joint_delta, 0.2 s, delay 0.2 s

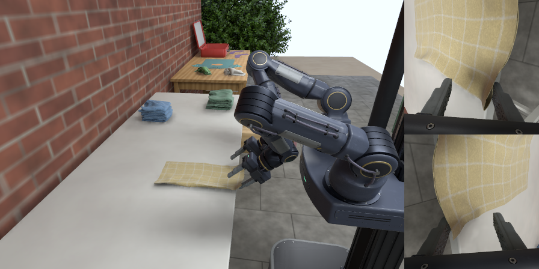R joints 4 65 25 135 -148 76 51, 423 -73 834, 74 4 -67, 67 2 74, 60. L joints -1 66 26 133 -142 78 53, 423 57 837, 74 1 -67, -67 -1 -74, 55. Torso joints 530. Base. Camera 379 878 1457, 18 -87 -46, -98 -19 -3

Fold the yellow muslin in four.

R499505497501493508505488 L504501500502494498505491 B500500500
